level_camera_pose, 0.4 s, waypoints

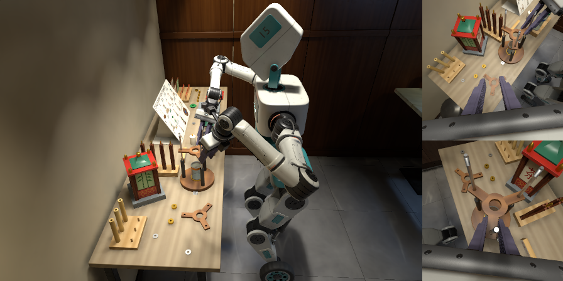R -75 855 1236, -27 87 -42, -84 0 55, 25. L -39 691 908, -33 87 37, 75 0 66, 34. Base. Camera 1060, -2 56 83, 100 3 0
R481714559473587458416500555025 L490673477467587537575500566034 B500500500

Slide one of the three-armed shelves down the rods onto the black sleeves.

R481723559473587458416500555009
